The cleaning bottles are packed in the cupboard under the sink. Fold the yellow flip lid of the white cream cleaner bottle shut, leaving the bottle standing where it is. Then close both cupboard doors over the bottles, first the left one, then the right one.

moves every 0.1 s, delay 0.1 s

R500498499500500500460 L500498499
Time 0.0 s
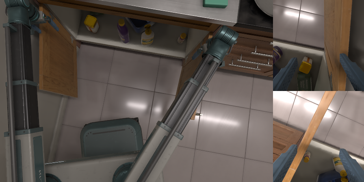C583 R581726323500600500401500487080e568663302 L384726360500600500401500487080e388663334

R497498501501501500460 L501498498
R493498504503501499460 L502498497500501500500
R487498508506502498500 L504498494499503500500
R481497512509504498500 L507498492498503499500
R476496516512505498460 L509498491498504499500
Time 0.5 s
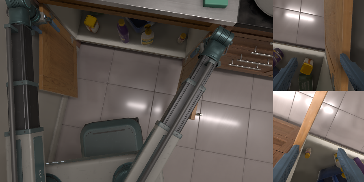C583 R576726327502600508400503491058e562663300 L386726357500600498400500490080e390663333

R471494519514506497460 L510498489498505500500
R468491521515507497460 L512498487497505500500
R467489522515507497471 L514498486497506499500
R467487522516507496500 L515498485497507499500
R467485521516507496500 L514498485496506499500
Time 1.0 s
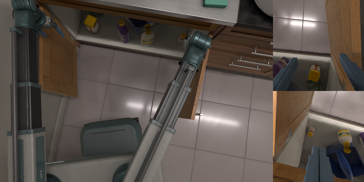C583 R559722339511593534401510506000e542663294 L394726351500600493400500501080e396663329

R467484521516507497500 L513498486496506499500
R468483521515506498500 L511498488497506499500
R471483518513505498500 L509498490498504500500
R475484515512505498500 L508497491498503500500
R481487510509504499500 L506497493499503499500
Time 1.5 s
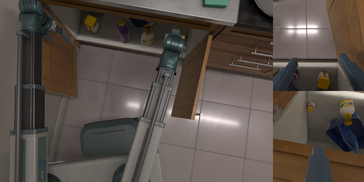C583 R541713350521580556403511521000e523663291 L400725344500599487401502511080e401663327

R487490507506502499500 L504498495499502499500
R492493504504501499500 L503498497499501500500
hold
hold
hold
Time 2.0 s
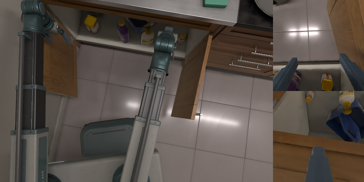C583 R538711352523577560403511523000e518663290 L401725344500599486401502513080e402663326

hold
hold
hold
R501498498
hold
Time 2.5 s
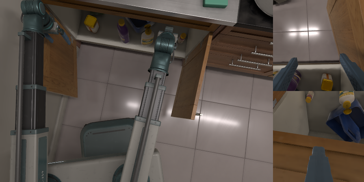C583 R539711352523577560403511523000e519663290 L401725344500599486401502512080e402663326

hold
hold
R499500500 L500500499
R499502500 L500502499
R500505499e500507501 L500505499e500507499
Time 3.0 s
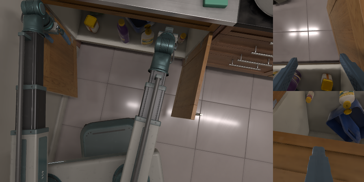C583 R538712352523577560403511523000e519664290 L401726344500599486401502512080e402664326

R500509499e500510500 L499509499e500510499
R500513499e500514500 L499513499e500514499
R500516499e500518500 L500516499e500518500
R500519499e500520501 L500519499e500520499
R500522499e501521502 L500522499e500521499
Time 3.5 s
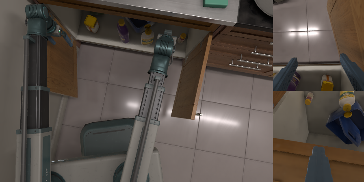C583 R539722352523577560403511523000e519672290 L401736343500599486401502512080e402672326

R500524499e501522503 L500525500e500522498
R500526499e501521504 L500526500e500521498
R500525500e501521503 L500526499e500521498
R500524500e500521502 L500526499e500521499
R499524499e500522501 L500527499e500522499
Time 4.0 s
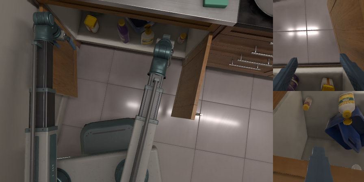C583 R539735352522578558403511523000e519685291 L401748343500599487401502512080e402685326

R499524499e500522501 L500527500e500522499
R500523499e500521501 L500526500e500521500
R500523499e500522501 L500526499e500522500
R500523499e500522501 L500526499e500522499
R500523499e500521501 L499526499e500521499
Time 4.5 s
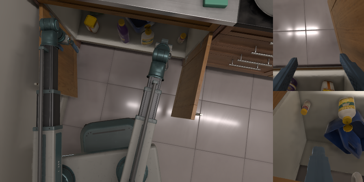C583 R539746352522578558403511523000e519697291 L401760343500599487401502512080e402697326

R500524499e500521502 L499526500e500521499
R500524500e500521502 L500527500e500521499
R500524500e500521502 L500527499e500521499
R500524499e500522501 L500527499e500522499
R500523499e500522500 L500526499e500522500
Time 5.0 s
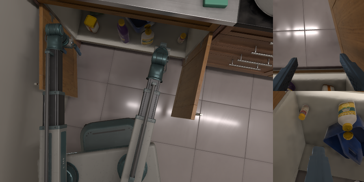C583 R539759352522578558403511523000e519710291 L401772343500599487401502512080e402710326

R500523499e500522500 L500526500e500522500
R499523499e500521501 L500526500e500521500
R499523500e500521501 L500526499e500521499
R500523500e500521501 L500526499e500521499
R500525499e501522502 L500527500e500522499
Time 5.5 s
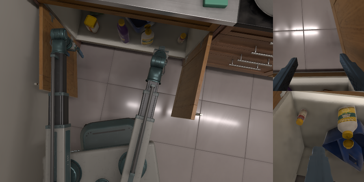C583 R538773352522578558403511523000e519722291 L401786343500599487401502512080e402722326

R500524499e501521501 L500526500e500521500
R500524500e500521501 L500527499e500521499
R500524500e500522501 L500527499e500522499
R500524499e500522501 L500527500e500522499
R500523499e500521500 L500526500e500521500
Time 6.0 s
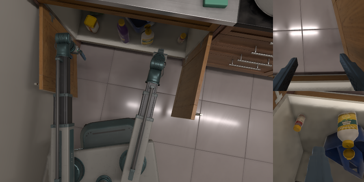C583 R539785352522578558403511523000e519735291 L401798343500599487401502512080e402735326

R500523499e500522500 L499526499e500522500
R500523500e500521501 L499526499e500521499
R500524500e500522501 L500526500e500522499
R500523499e500522501 L500525500e500522500
R500520499e499521498 L500523499e500521500
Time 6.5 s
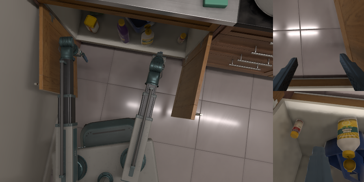C583 R539796352522578558403511523000e519747291 L401809343500599487401502512080e402747326

R500516499e499521497 L500519499e500521501
R499512500e499515499 L500513500e500515501
R499507500e500509500 L500507500e500509500
R500502500e500504501 L500503499e500504499
hold
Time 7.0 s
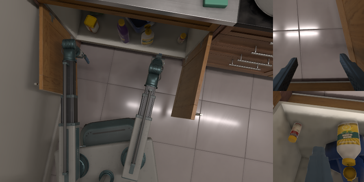C583 R538803352523577560403511523000e519754290 L401817343500599486401502512080e402754326

L500498500
R500498499
hold
hold
R496497505501500500500
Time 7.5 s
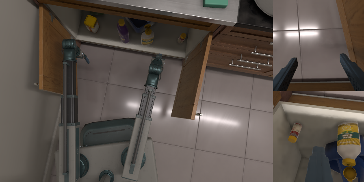C583 R538803352523577560403511523000e519754290 L401817343500599486401502512080e402754326

R492496510502499501500
R487495517503498501500
R482494522503498501500
R478493527504497502500
R476492529505497502500
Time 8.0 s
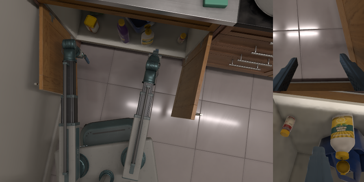C583 R531801362519574565402508520000e514754297 L401817343500599486401502512080e402754326

R474491531505497502500
R475491531506496502500
R475491530505496502500
R475491530505497502500
R477491527505497502500
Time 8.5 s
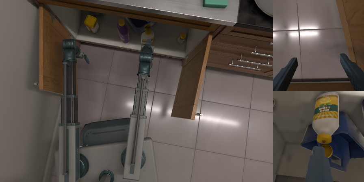C583 R515797381512567573401502514000e506754309 L401817343500599486401502512080e402754326

R482492522504498501500
R486493516503498501500
R491495511
R496496505
R499497501501500500500
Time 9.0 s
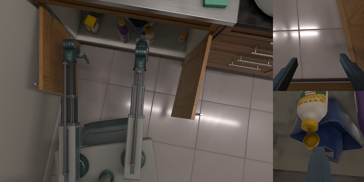C583 R510795388509565576401500512000e503754315 L401817343500599486401502512080e402754326

hold
R500498499
R500498500
R501497506
R502497514501500500500
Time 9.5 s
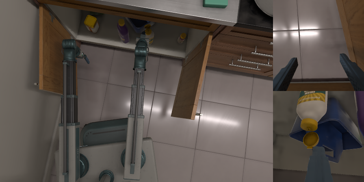C583 R510795389509564576401500512000e503754316 L401817343500599486401502512080e402754326

R503496523
R503496529501500500500
R504498532500500500500
R504501531498500500500
R503506526495500501500
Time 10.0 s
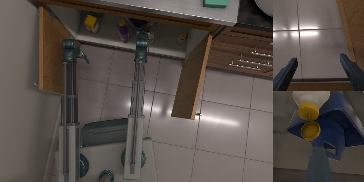C583 R512795404509565576401500512000e505754332 L401817343500599486401502512080e402754326

R502509520493500501500
R502511516492500501500
R502512512491500501500
R502511509491500501500
R501509507492500501500
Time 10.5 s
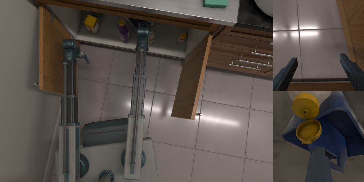C583 R513803413508576564401500512000e507754347 L401817343500599486401502512080e402754326

R501507506493500501500
R501506504494500501500
R501502499
R501499496
R501496492501500499500
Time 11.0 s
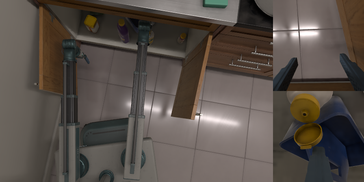C583 R514806414507581558401500512000e508754352 L401817343500599486401502512080e402754326

R501494490502500499500
R501493487503500500500
R503493486504500500500
R504493485504500499500
R504495484
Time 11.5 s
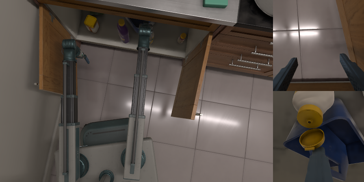C583 R515803406508577563401500512000e508754343 L401817343500599486401502512080e402754326

R505498484
R506501484498500501500
R507506485494500501500
R507510488491500501500
R505511492490500501500
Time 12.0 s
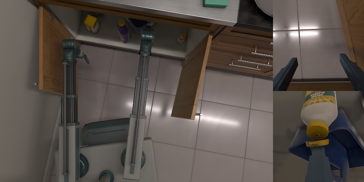C583 R518806399507582557401500512000e511754338 L401817343500599486401502512080e402754326

R503511494489500501500
R501510496490500501500
R500508498491500501500
R500507499491500501500
R500507500492500501500
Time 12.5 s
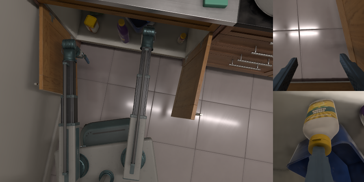C583 R519811397505591540401500512000e513754347 L401816343500599487401502512080e402754326

R500508500492500501500
R500509500493500501500
R500503501500500500510 L501502501
R500503501502500500505
hold
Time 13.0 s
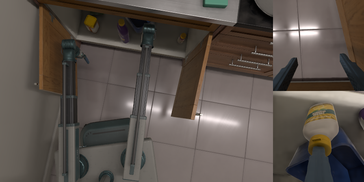C583 R519811397505592540401500512000e513754348 L401816343500599487401502512080e402754326

L500501501
hold
R500503501499500500500
R500501501501500500500
R500497501505500500500
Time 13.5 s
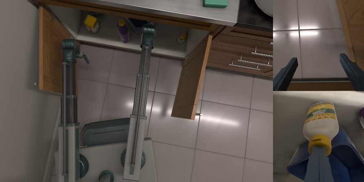C583 R519811397505591542401500512000e513754347 L401816343500599486401502512080e402754326

R500492500509500500500
R500487496511500499500
R499484490512500498500
R502484485510500497500
R510488480507500496500
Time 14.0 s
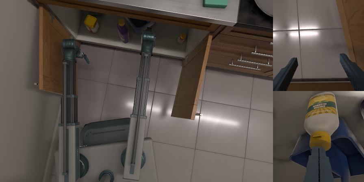C583 R520805393508581558401502512000e512754333 L401816343500599486401502512080e402754326

R520491477505499495500
R529491473504499492500
R536491469503499490500
R538490467503499489500
R541489466503499488500
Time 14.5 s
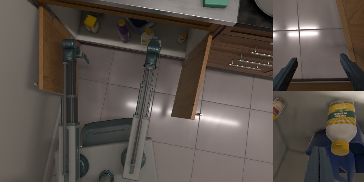C583 R536802379519576563402515511000e520754315 L401816343500599486401502512080e402754326

R541489466503499488500
R540489466502499489500
R540488465502499488500
R539487465503499488500
R537487465503499489500
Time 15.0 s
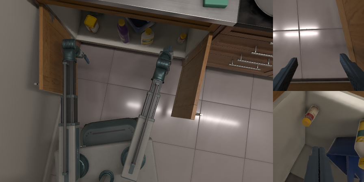C583 R560796358534566567408538509000e530754294 L401816343500599486401502512080e402754326

R534487467502499490500
R529488472502500491500
R522490479502500493500
R515492484501500495500
R509495490501500497500
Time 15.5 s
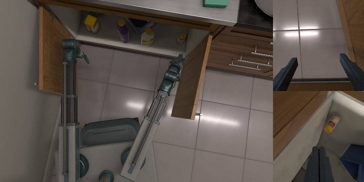C583 R572791346541559569413549509000e536754280 L401816343500599486401502512080e402754326

R504497496
hold
hold
hold
hold
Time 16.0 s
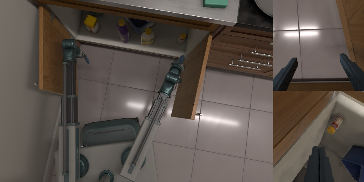C583 R573791345542559569414550510000e537754279 L401816343500599486401502512080e402754326

R499498500
hold
hold
hold
R499498499 L500498499
